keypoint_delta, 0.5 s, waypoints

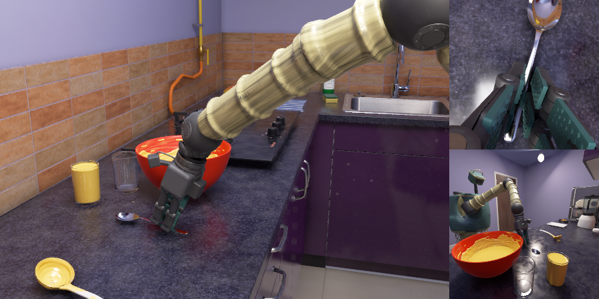R -133 446 977, -39 90 18, 41 -1 91, 10. Camera 473, 0 28 96, 100 0 0

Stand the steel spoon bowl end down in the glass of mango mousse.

R460371517536509525507498508
